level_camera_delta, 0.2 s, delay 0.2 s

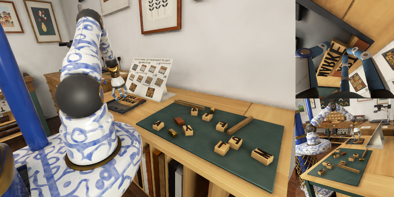R -204 331 923, 11 98 15, 61 -18 77, 35, tips 0 -49 147, 12 8 148, -11 8 148. Base. Camera 372, -3 36 93, 100 7 0

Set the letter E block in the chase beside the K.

R501500500500500500510t500490500i503500500m497499500 B500500500
